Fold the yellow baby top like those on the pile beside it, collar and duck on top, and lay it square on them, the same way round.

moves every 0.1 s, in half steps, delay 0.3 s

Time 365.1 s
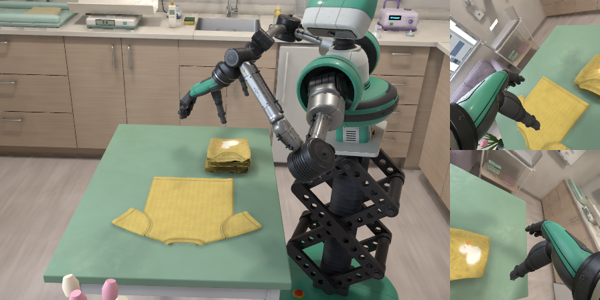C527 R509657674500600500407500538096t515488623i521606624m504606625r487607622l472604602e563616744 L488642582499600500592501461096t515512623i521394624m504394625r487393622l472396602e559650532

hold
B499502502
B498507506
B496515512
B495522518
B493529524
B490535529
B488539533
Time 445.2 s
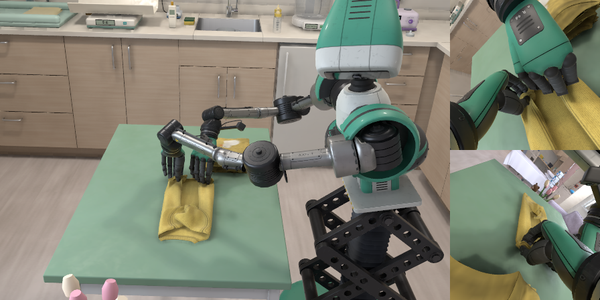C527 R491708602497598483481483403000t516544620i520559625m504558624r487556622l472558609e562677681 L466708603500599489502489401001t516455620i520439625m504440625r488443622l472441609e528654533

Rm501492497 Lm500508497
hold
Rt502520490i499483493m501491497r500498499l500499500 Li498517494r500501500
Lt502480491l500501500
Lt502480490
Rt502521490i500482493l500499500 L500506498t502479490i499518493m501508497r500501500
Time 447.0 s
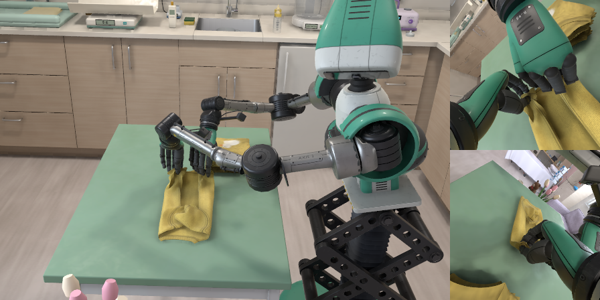C527 R491698599497599490481490402000t517545622i521559626m503555625r487551622l472553609e556674679 L465698599500600496502496400000t517456622i523441626m504442625r488448622l472446609e527653525

R500464458508502501500i499481492 L500464460510500499500e504494457
R500464454508502501500l500499500 L502468453508500499500i497519492
R501468449508502499500m501492496 L501470451510500499500
R503470447508500499500 L501474447510500499500t502477489
R503474445510500501500t502523488 L501478445510500499500
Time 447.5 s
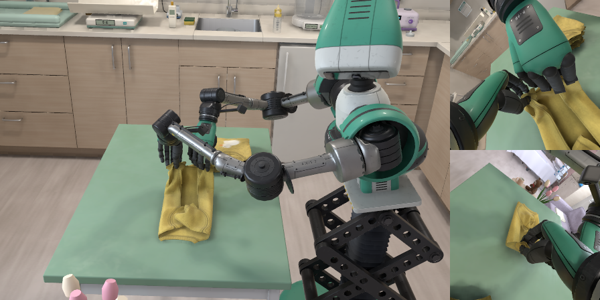C527 R490687589498600499479498402000t517545622i521559626m504554625r487550622l472553609e546669670 L465687589500600506502506400000t517456622i522441626m503443625r488449622l472446609e528653511

R502478443510502501500 L502480443510500501500
R502482441508502501500 L502484443510500501500l500501500
R502486441508500501500 L500488443510500499500m501509496
R500492443508500501500 L501492445510502499500
R501494447508502499500 L501496445508500499500
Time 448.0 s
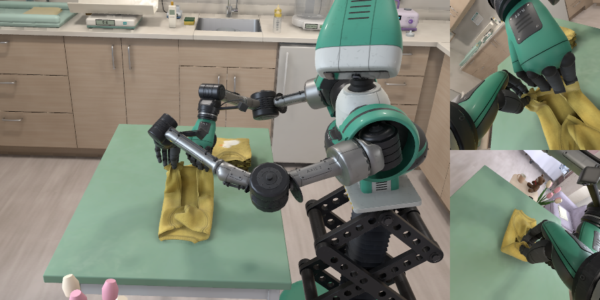C527 R490681576498600507478506403000t517545622i520559626m504554625r487550622l472552609e538665660 L465681577500599514502514401000t516455622i519440626m503443625r488449622l472446609e530654502

R501498449508502499500 L501500447508500499500i500520492e516502468
R503500451506502501500 L501500451508500499500
R502504455506500501500 L502504455508500499500i501520492
R500506460506500501500 L500508460508500501500
R501508464506500499500 L501510464506500501500
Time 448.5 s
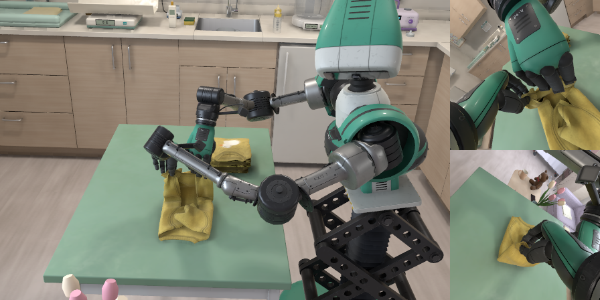C527 R490679561499599515477515404000t517544622i520559626m504554625r487550622l472552609e531659643 L465679561500597523502523403000t516455622i518440626m503444625r488449622l472447609e535656491

R502508467504502499500 L502508469506500499500r500501500
R502508471504502501500 L500510474
R503508477504500501500 L501508478504500499500
R500506486 L500506486
L501502494
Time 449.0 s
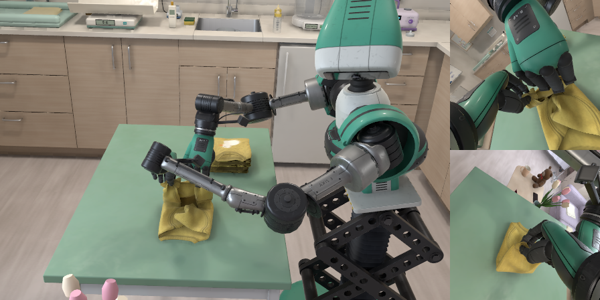C527 R490681551500598521476520405000t517544622i520559626m504554625r487550622l472552609e529657634 L465681551500595530502530405000t518455622i521440626m503445625r488449622l472447609e538659487

hold
hold
hold
L500500500
hold
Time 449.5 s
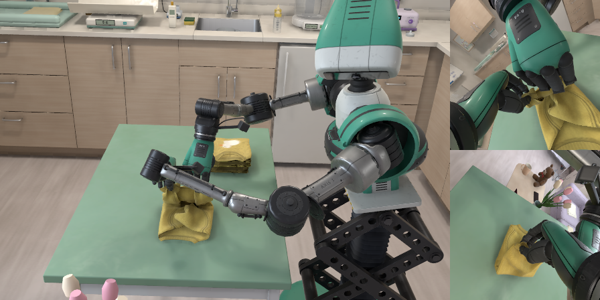C527 R490682548499597522477522405000t517544622i520559626m504554625r487550622l472552609e529657632 L465682548500595531502531405000t518455622i521440626m503445625r488450622l472447609e539659486

R501504494502500500500 L501504494502500500500
R502510486504500499500 L500510486504500499500
R501516478506502499500 L499516480506500499500
R500518474506502499500e501490476 L501520476506500501500
R502522473506500501500e499484478 L500524474508500501500
R502524473506500501500e497478478 L501526476508500501500
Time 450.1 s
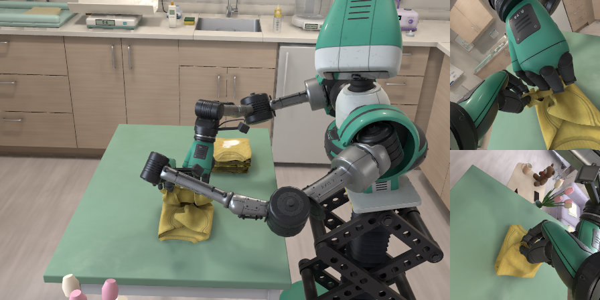C527 R490684546500597524476523406000t517544622i520559626m504554625r487550622l472552609e529656628 L465684547501594533502533406000t518455622i521440626m503445625r488450622l472447609e540660486

R502528473506500501500e497476478 L501528476508500499500
R500528474506502501500e498476474 L501530476508500499500
R501528476506502499500e500478474 L499530478508500501500
R501528478506500499500e502480473 L499532480508500501500
R502528482506500501500e503482475 L500530482506502499500
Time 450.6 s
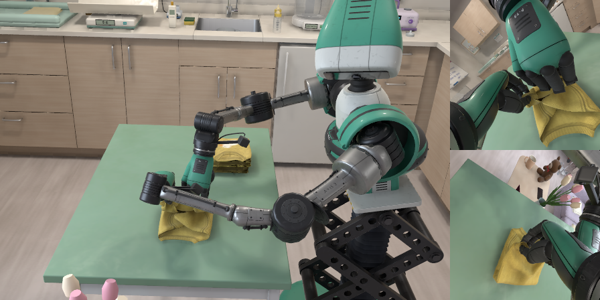C527 R490691540500595530476529408000t517544622i520559626m504554625r487550622l472552609e529651622 L465691540501592540502540408000t518455622i521440626m503445625r488450622l472447609e542664485

R500526486506502501500e503484477 L500526486506502499500
R500522488e503488479 L501522490506500499500
R501518490504500499500e506492483 L501518492
R501510494e503494490 L501510494502500502500
hold
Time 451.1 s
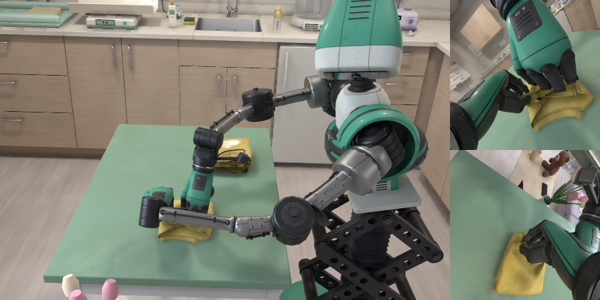C527 R490697535501593536475535410000t517544622i520558626m504554625r487550622l472552609e529647616 L464698536501589545501545411000t518455622i521440626m503445625r488450622l472447609e542666486

hold
hold
R502498500492500501500t502521490i500482493m501493497l500501500 L500498500490500499500t501479490i498519493m501507497r500499500
R501498496484500500500t500511496i500489496m500497498r500503500l500504500e494504529 L500500500482500498500t499490496i499513496m501503499r500496500l500497500
R500500498480498501500t499496501i500498499m500504500r500508500l500506500 L500500500478500499500t498505501i500503498m501497500r500492500l500493500
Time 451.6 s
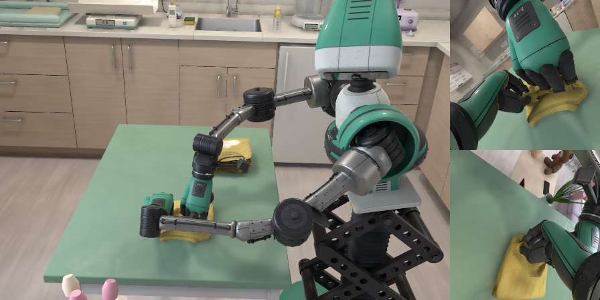C527 R490700534501593537475536410000t517544622i520558626m504554625r487550622l472552609e530645614 L464700535501588547501547412000t518455622i521440626m503445625r488450622l472447609e543667486

R500502498482498500500t498492502i499500500l501506500 L500500500476500501500t498509502i501501499m500497500
R500504498482500500500t498486502i499505500m500508500r500508500l500509500e494510531 L500500498476500501500t497514502i500496499m500493500r500492500l500492500
R498502498480500501500t499490501i499503500m500503500r500503500l500505500 L500498498478500501500t498510502i500497500m500496501r500497500l501496500
R498502498480498501500t500492500i500506499m500506500r500506500l500507500 L502500498478500499500t499507500i500495500m500495500r500494500l501494500
R500500498482498500500t500498500i500502500m500502500r500503500l500503500 L502498498478500499500t500502500i500498500m500498500r500497500
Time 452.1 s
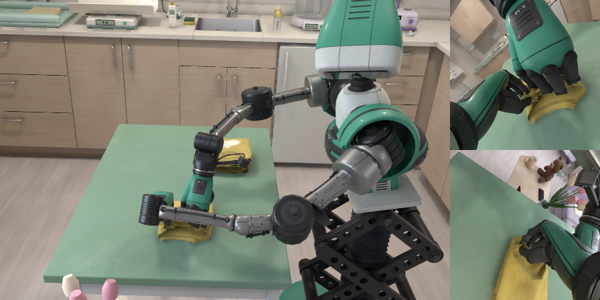C527 R490700533500597526476525406002t516540623i521558625m504557625r487557622l472557609e529647620 L464701534501594533501533406003t516460623i521442625m504442625r488443622l472441609e542664485

R500500498482498500500t500497500i500505500m500505500r500506500l500505500 L500498498478500501500t500503499i500496500m500496500r500495500l500495500
R498500498482498500500 L500498498478500501500t500501500m500498500
R500500498482498500500t500496500i500504500m500504500r500505500l500505500e502514526 L500498500478500499500t500504500i500496500m500496500r500496500l500496500
R500500498480500501500r500502500l500503500 L502498500476500499500t500502500
R498500500480500501500t500496500i500504500m500504500r500504500l500504500 L500496500476500501500t500504500i500496500m500496500r500496500l500496500
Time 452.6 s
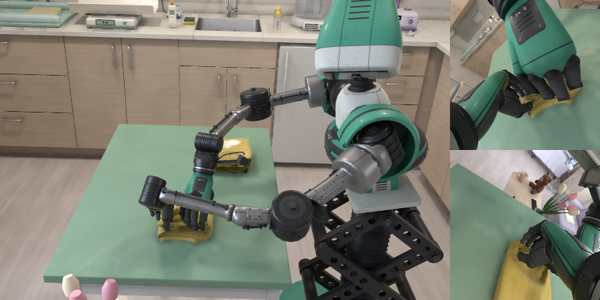C527 R490701531499600507477506403021t515529624i521565625m504565625r487565622l472567609e528652629 L464701532500599511501511401021t515472624i521435625m504435625r488435622l473433609e541660485

R500500498482498500500 L502498498480500501500e492482499
R501500490490498499500m500502500 L501500490488500500500
R502502482 L502500482
R500502474 L500500474
R500502470 L502502469
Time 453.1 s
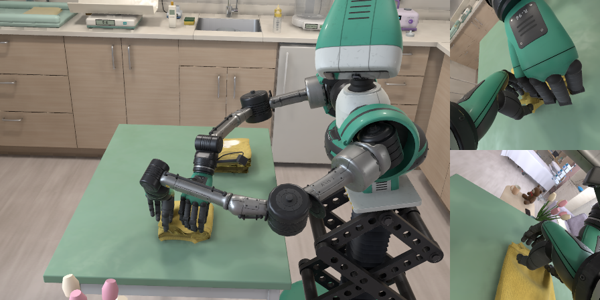C527 R489701530498600491478491403031t515524624i521570625m504570625r487571622l472572609e529656635 L464701532500600492501492400030t515476624i521431625m504430625r488430622l473428609e539657485

R502500467 L500500470
R502498467 L500498468
R502496469e498480472 L500496468
R502492469e496472474 L502494467
R500488472e500478474 L502490471
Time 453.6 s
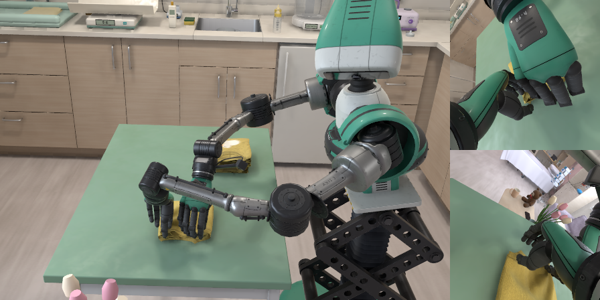C527 R489702522498599490478490403032t515524624i521571625m504571625r487571622l472573609e530656626 L464701524500600490502490401031t515476624i521430625m504430625r488429622l473427609e540656483

R501486476e503486475 L500486474
R501482480e502484482 L501482478
R500480486e498482486 L502480482
R499476490e499480492 L500478486
R501476492e499480494 L499476490
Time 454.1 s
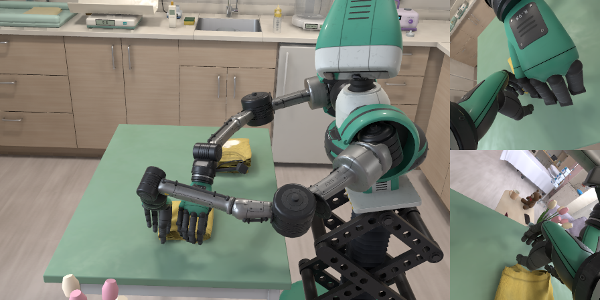C527 R489699515498599490478490403032t515524624i521571625m504571625r487571622l472573609e529652620 L464699517500600490502490400031t515476624i521430625m504430625r488429622l473427609e541655481

R501476496e498482498 L501476494
R502480498e498488500 L501480496
R500488500e498492500 L500488498
R500494500
hold
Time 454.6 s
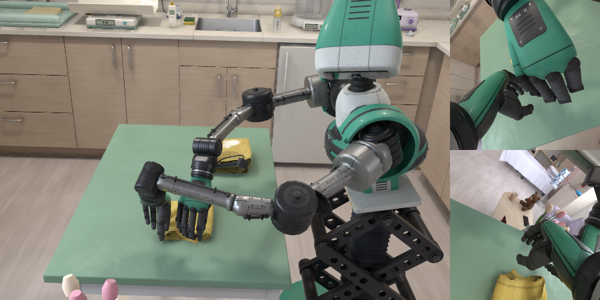C527 R489693513498599490478490403032t515524624i521571625m504571625r487571622l472573609e529646618 L464693513500600490501490401031t515476624i521430625m504430625r488429622l473427609e541652480

hold
R501498506500512500500t500496500i500504500m500504500r500504500l500504500 L499496494500496500500t500504500i500496500m500496500r500496500l500496500
R504496514502524500500 L500494484500494500500
R504494518504528499500t500496500 L501492478500492500500
R503494520504528497500 L503492475502490500500
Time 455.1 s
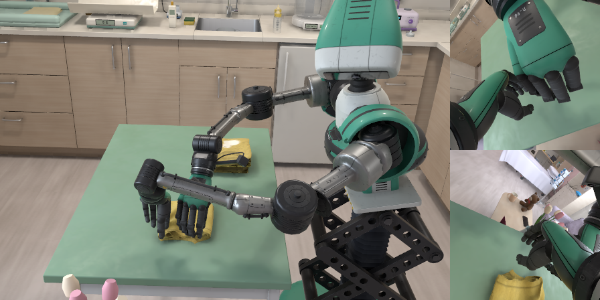C527 R489692513498599490477490403032t515524624i521571625m504571625r487571622l472573609e529646618 L464692513500600490502490401032t515476624i521430625m504430625r488429622l473427609e541652480

R503494522504528497500 L504490473502488502500
R503494524506530497500 L506488473502488502500
R503494524506530497500 L510486470502488500500
R501494524504530497500 L514484468502488500500
R502494526504530497500e497478510 L520480467502486502500
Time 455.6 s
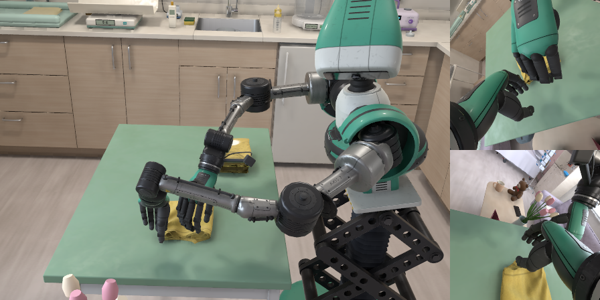C527 R490691519497600494450494414040t515519624i521575625m504575625r487575622l472576609e527640624 L464690506500600491512491401039t514480624i521426625m504426625r488425622l473424609e544651476

R502492526506532497500 L524476466502486502500
R500492528505532495500 L530474466502484500500
R500494528503532495500 L534474467502484500500
R498494529503534495500 L536472467502484502500
R498494529505534495500 L540470468502484502500
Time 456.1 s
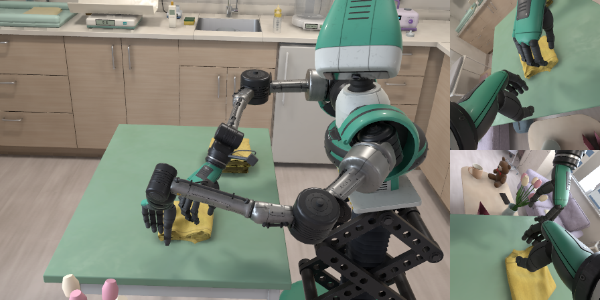C527 R490690525499600498429498429040t515519624i521575625m504575625r487575622l472576609e526636627 L469685498500600493523493403039t515480624i521426625m504426625r488425622l473424609e550650469

R496494531503534495500 L546470469504484499500
R496496531503534495500e500486502 L549470473504484499500e560474466
R494496529503534494500 L551470475502484500500
R494496529503534494500 L553470477502484500500
R492496529503534495500 L554472478504486499500
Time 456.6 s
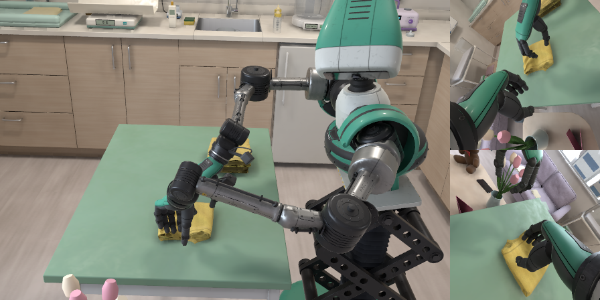C527 R490689534503600501409503458040t515519624i521575625m504575625r487575622l472576609e526633629 L481677488501600496539496408039t515480624i521426625m504426625r488425622l473424609e566646458

R492496529503536495500 L552474483504486501500
R490496528501536494500 L552476485502486502500
R490498528501536494500 L551478487502486500500
R490500528501536494500e501494496 L549480489502488500500
R490500528501534494500 L545484492502488500500
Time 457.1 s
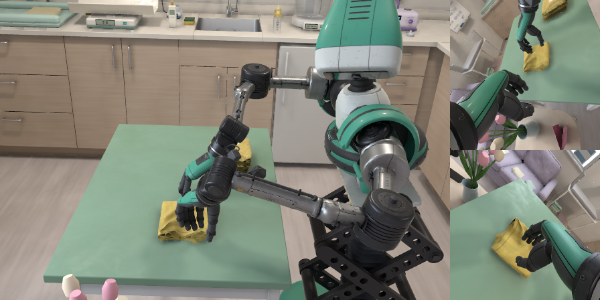C527 R488688542509600500401509489040t515519624i521575625m504575625r487575622l472576609e526632629 L494669483500600498551498414039t515480624i521426625m504426625r488425622l473424609e585637451

R490500528501534494500 L544486494502488500500
R489502526501536494500 L540490497502490500500
R489502524499536494500 L534492499502492500500
R489504522499536494500 L528492500502494500500
R487504522499536494500 L516496500502496500500
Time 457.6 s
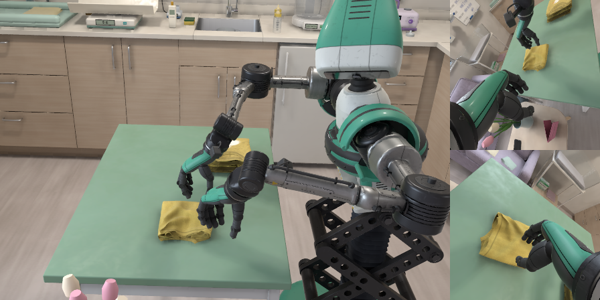C527 R485688548514599497403514519040t515519624i521575625m504575625r487575622l472576609e527631628 L505666481500600499560499420039t515480624i521426625m504426625r488425622l473424609e598629450

R489504522499534496500 L506498499
R489506520497534496500e499500496
R490506517497534494500
R490506517497536494500
R490506517497534496500
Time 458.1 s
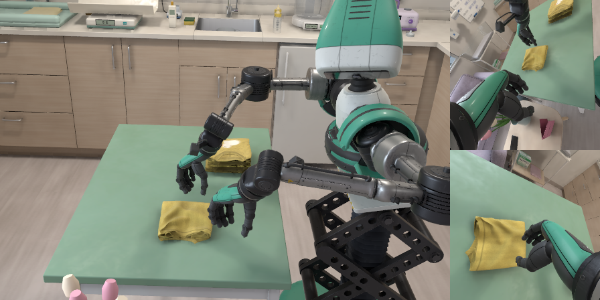C527 R482689555516598489417519552040t515519624i521575625m504575625r487575622l472576609e527633627 L510664481500600500563500422039t515480624i521426625m504426625r488425622l473424609e605624451

R492508517497534496500
R492508515497534496500
R492508513497534496500
R494510513495532497500
R495510511495532497500
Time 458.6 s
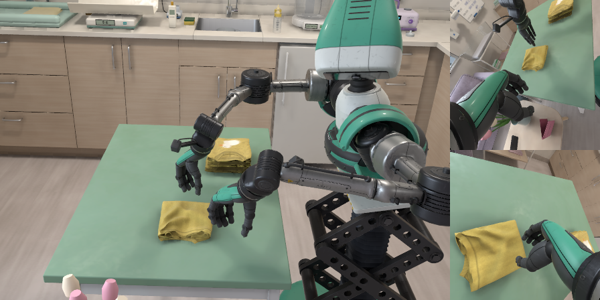C527 R480691559515597481439524575040t515519624i521575625m504575625r487575622l472576609e527635625 L510664481500600500563500422039t515480624i521426625m504426625r488425622l473424609e605624451

R495510511495532497500
R497510508496532499500e501504496
R495510509496530499500
R497508508496530499500
R499510508496530499500
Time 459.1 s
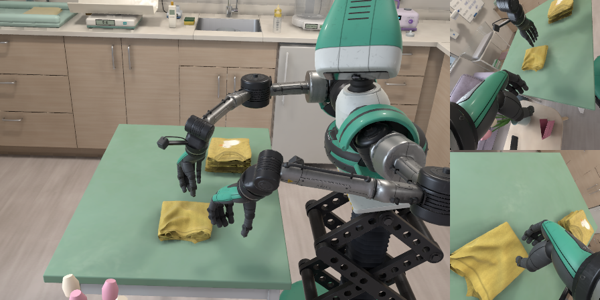C527 R478694561511596473464529589040t515519624i521575625m504575625r487575622l472576609e527638624 L510664481500600500563500422039t515480624i521426625m504426625r488425622l473424609e605624451

R497508506496530499500
R499510506496528499500
R501508504496528499500
R501506504498526500500
R500504502498514500500
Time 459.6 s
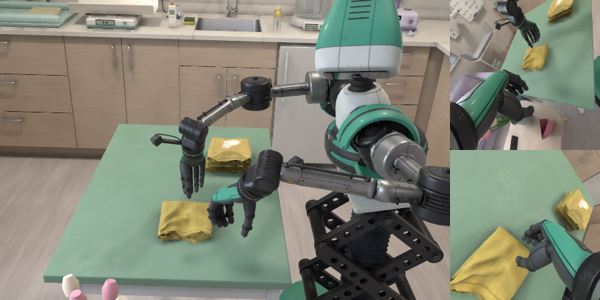C527 R477696563504595468488533594040t515519624i521575625m504575625r487575622l472576609e527640624 L510665481500600500563500422039t515480624i521426625m504426625r488425622l473424609e605624451

hold
R500500500500500500500
hold
hold
R500502500
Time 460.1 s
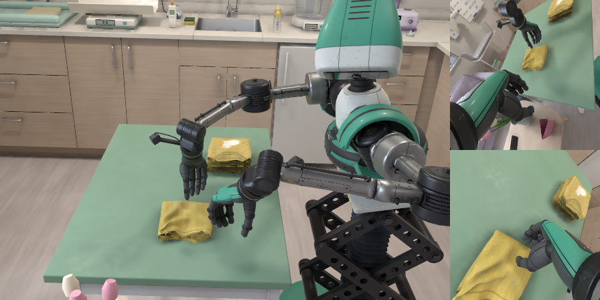C527 R477697563500594466501534594040t515519624i521575625m504575625r487575622l472576609e527642623 L510664481500600500563500422039t515480624i521426625m504426625r488425622l473424609e605624451

R500508500502500500500
R502512500504500499500
R502514500504500499500
R500516500504500499500
R500518500504500501500
R500518500504500501500
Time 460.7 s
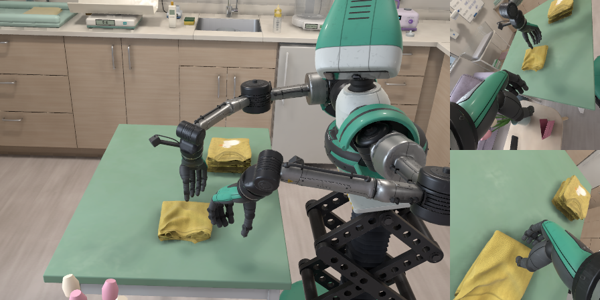C527 R477699563500594467501533594040t515519624i521575625m504575625r487575622l472576609e527642622 L510664481500600500563500422039t515480624i521426625m504426625r488425622l473424609e605624451

R500518500506500499500
R502516500506500499500
R502516500
R500512500502500502500
R500510500
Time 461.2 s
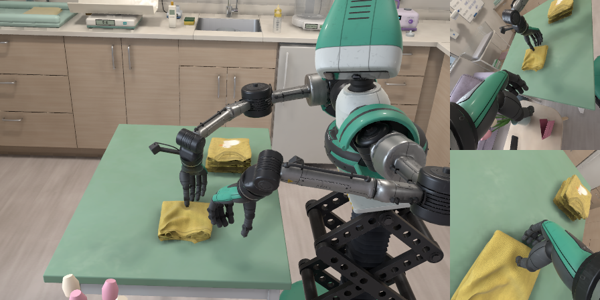C527 R477704563500596472501528596040t515519624i521575625m504575625r487575622l472576609e528645619 L510664481500600500563500422039t515480624i521426625m504426625r488425622l473424609e605624451

R500506500502500500500
R500502500
hold
hold
R502502498504500499500t501502500i500499500r500495500l500496500
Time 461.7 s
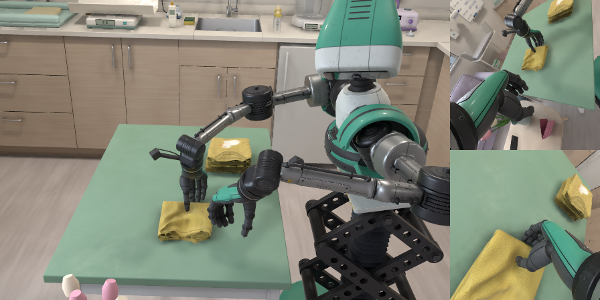C527 R477707563500596473501527596040t515519624i521574625m504575625r487575622l472576609e529646617 L510664481500600500563500422039t515480624i521426625m504426625r488425622l473424609e605624451

R501504496508500501500t501509499i500496500m500498500r500494500l500495500
R501504494t502518497i500492499m500495499
R501504494504500499500t501520495i500490498m500494498r500497500l500497500
R499502496500500500500t502523492i500487497m500492498r500497500l500497500
R500500498496500501500t502520493i500488497m500492499r500496500l501496500
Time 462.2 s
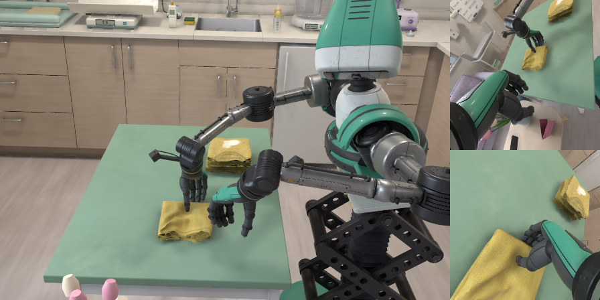C527 R477707563500597477501523597037t515522624i521573625m504574625r487571622l472573609e529646615 L510664481500600500563500422039t515480624i521426625m504426625r488425622l473424609e605624451

R500500500494500501500i500491498m500493499r500496500l501496500
R499500496494500499500t501511496i499491497m500494499r500495500l500495500
R499500496492500499500t501510496i499490497r500495500l500495500e495494511
R500500498492500499500i499489497m500495499r500496500l500496500
R500500500490500501500r500497500l500497500
